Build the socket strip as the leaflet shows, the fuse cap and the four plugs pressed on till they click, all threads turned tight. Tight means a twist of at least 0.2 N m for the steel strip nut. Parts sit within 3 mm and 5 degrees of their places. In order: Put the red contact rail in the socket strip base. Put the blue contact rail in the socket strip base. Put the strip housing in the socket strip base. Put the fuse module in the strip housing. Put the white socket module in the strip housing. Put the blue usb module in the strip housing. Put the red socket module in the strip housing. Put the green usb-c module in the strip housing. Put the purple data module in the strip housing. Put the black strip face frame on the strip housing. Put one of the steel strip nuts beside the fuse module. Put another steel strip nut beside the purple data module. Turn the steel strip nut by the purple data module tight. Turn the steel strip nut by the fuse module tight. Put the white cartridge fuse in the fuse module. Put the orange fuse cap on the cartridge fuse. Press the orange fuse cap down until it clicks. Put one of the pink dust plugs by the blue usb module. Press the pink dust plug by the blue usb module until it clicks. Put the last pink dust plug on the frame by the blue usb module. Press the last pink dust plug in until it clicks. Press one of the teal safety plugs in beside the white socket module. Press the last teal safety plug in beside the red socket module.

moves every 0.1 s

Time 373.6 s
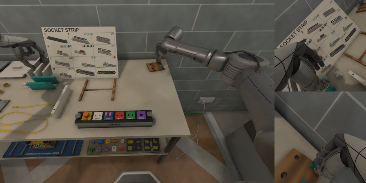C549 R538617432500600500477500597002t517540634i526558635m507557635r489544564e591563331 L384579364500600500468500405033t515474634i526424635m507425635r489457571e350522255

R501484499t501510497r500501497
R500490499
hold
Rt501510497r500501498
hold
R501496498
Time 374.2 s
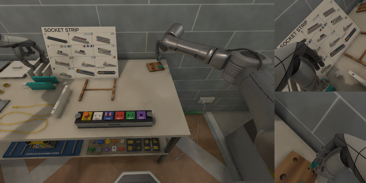C549 R538614432500600500477500597002t517540634i526558635m507557635r489546561e592561331 L384579364500600500469500405033t515474634i526424635m507425635r489457571e350522255

R501487498e499491501
R501477498
R499468495
R494465489t501510497r500501500
R484475476500501500500t501510497
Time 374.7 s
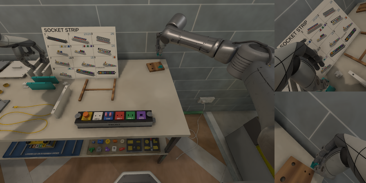C549 R536601430500600500477500597002t517540634i526558635m507557635r489546560e594554331 L384579364500600500468500405033t515474634i526424635m507425635r489457571e350522255

R475487463500502500500t501510497
R471495456500502500500t501510497e509499496
R469499455500502500500t501510497e504502498
R468500454500502500500t501510497e499505500
R468500455500502501500t501510497e497504501
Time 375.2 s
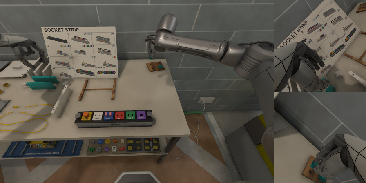C549 R522597410501600502481498598002t517540634i526558635m507557635r489547560e598554330 L384579364500600500468500405033t515474634i526424635m507425635r489457571e350522256

R469501454500502501500t501510497e493505503
R469500454500502500500t501510497e488505505
R468500454500502500500t501510497e485505506
R468500454500502500500t501510497e482505507
R468500455499502500500t501510497e479503508
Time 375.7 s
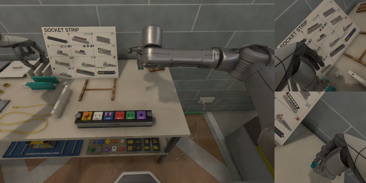C548 R503598383500600504485496599002t517540634i526558635m507557635r489547560e593556332 L384579364500600500468500405033t515474634i526424635m507425635r489457571e350522256

R468500455499502500500t501510497
R468500454500502500500t501510497
R468500454500502500500t501510497
R468500454500502500500t501510497
R468500454t501510497e460493508
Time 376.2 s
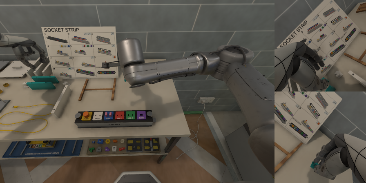C548 R485598359500600505489495599002t517540634i526558635m507557635r489547560e577559336 L384579364500600500469500405033t515474634i526424635m507425635r489457571e350522256

R468499454500502500500t501510497e459470509
R468499454t501510497e455459508
R468499455500502500500t501510497e450457502
R469498455500502500500t501510497e446453497
R470499455500502500500t501510497e444452491
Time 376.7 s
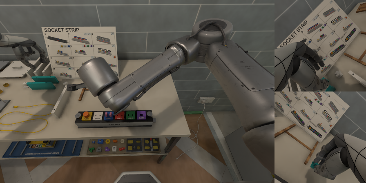C548 R467598334500600506493494600002t517540634i526558635m507557635r489547560e551538338 L384579364500600500468500405033t515474634i526424635m507425635r489457571e350522256

R470500456500502500500t501510497e444454486
R476507463t501510497e450471484
R483514473500501500500t500510497e463495489
R492518486t500510497e481511497
R498518496t500510497e493514501
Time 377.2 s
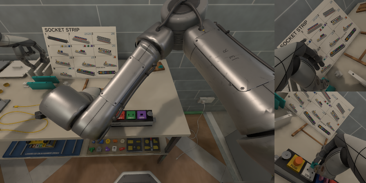C548 R456603318501600507496493600002t517540634i526558635m507557635r489547560e529527333 L384579365500600500469500405033t515474634i526424635m507425635r489457571e351522257

R501511499t500510497
Rt500510497
Rt500510497
Rt500510497
Rt500510497
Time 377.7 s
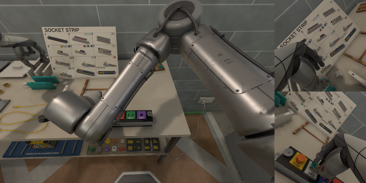C548 R455607317500600507496493600002t517540634i526558635m507557635r489547560e528529333 L384579365500600500468500405033t515474634i526424635m507425635r489457571e350522256

R501502500t500510497
R501505499499500499500t500510497
R501506499t500510497
R501505499t500510497
Rt500510497
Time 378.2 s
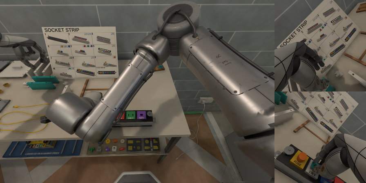C548 R455609318501600506496494600002t517540634i526558635m507557635r489547560e528531333 L384579365500600500468500405033t515474634i526424635m507425635r489457571e350522256

R501501499t500510497
Rt500510497
Rt500510497
R501501499t500510497
R501503499t500510497
R501506499t500510497
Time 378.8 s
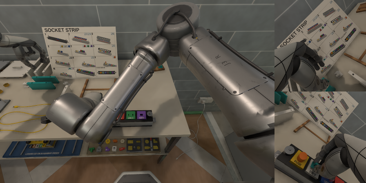C548 R455610318501600506496494600002t517540634i526558635m507557635r489547560e527531333 L384579365500600500469500405033t515474634i526424635m507425635r489457571e350522256

R501508499t500510497
R501508499t500510497m500496498
R501510499t500510497
R501512499t500510497
R501512499
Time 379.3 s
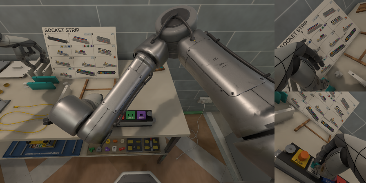C548 R455612318501600506496494600001t517540634i526558635m507557634r489547560e527533334 L384579365500600500469500405033t515474634i526424635m507425635r489457571e350522257

R501512499
R501513499
hold
hold
R501509499t500505499i499497499m499498499
R501505499t500501500i500500501m500499500
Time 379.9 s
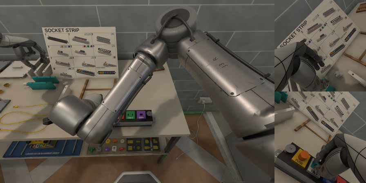C548 R455611318501600506496494600002t517540634i526558635m507558634r489547560e527533334 L384579365500600500469500405033t515474634i526424635m507425635r489457571e350522257

R501503499t500499500i500501500m500501500
R501501499t500499500
R501500499t500499500i500502500m500501500
R501499499t500499500i500502500m500502500
R502495499t499495500i500506500m500506500
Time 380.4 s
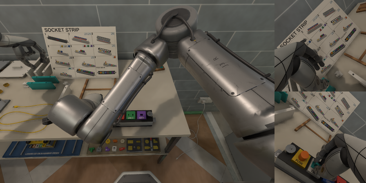C548 R455611318501600505496495600006t516538634i526560635m507560634r489547560e527533333 L384579365500600500468500405033t515474634i526424635m507425635r489457571e350522256

R502490499t499491500i500509500m500509501r500498505e501491499
R501487499t499494500r500497507
R501488499t500498500r500497507
R501492499t500501500r500499506
hold
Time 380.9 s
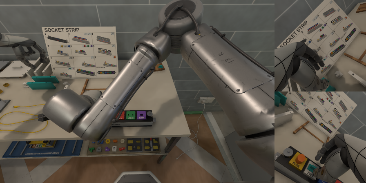C548 R455606318501600506496494600020t515532634i526569636m507568635r489543569e528529333 L384579365500600500468500405033t515474634i526424635m507425635r489457571e350522256

hold
Rr500500501
R502499499i500501500m500502500
R505493504
R511487511
R522490524500499500500
